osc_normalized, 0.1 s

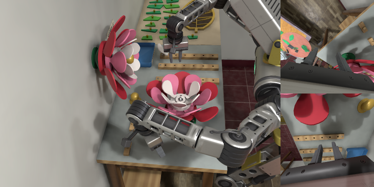R 463 -129 184, 3 -11 -99, 95 31 -1, 30. L 415 407 212, -19 -14 -97, 61 -79 0, 60. Base. Camera 209 1012 1086, 27 -67 -69, -95 -28 -10

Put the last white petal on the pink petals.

[0.066, -0.149, -0.056, -0.003, 0.003, -0.273, 0.45, 0.000, 0.000, 0.000, 0.000, 0.000, 0.000, -0.09, 0.000, 0.000, 0.000]
